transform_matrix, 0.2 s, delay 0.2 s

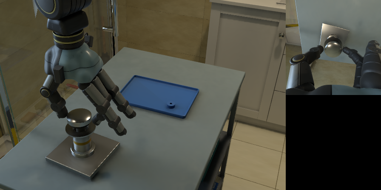R 753 262 975, 0 -1 -100, -96 -27 0, 62, tips 0 -44 176, 30 111 168, 0 41 178, -30 110 169. Camera 289 726 1462, 44 -70 -57, -85 -53 0
matrix: 0.265 -0.964 0.001 0.753 -0.964 -0.265 -0.008 0.262 0.008 0.001 -1.000 0.975; gripper: 0.062; thumb: 0.000 -0.044 0.176; index: 0.030 0.111 0.168; middle: 0.000 0.041 0.178; ring: -0.030 0.110 0.169

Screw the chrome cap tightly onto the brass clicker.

matrix: 0.800 -0.600 0.002 0.753 -0.600 -0.800 -0.008 0.261 0.006 0.006 -1.000 0.975; gripper: 0.061; thumb: 0.000 -0.043 0.176; index: 0.030 0.123 0.159; ring: -0.030 0.122 0.160
